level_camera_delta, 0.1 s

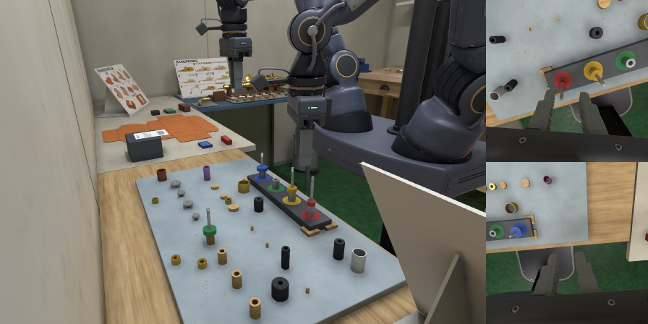R -22 108 862, 0 100 1, -43 -1 90, 20. L 110 210 554, 0 100 1, -4 -1 100, 31. Base. Camera 1174, -1 37 93, 100 3 0

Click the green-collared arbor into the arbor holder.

R492514445499500500500 L519516448500509500500 B500500500
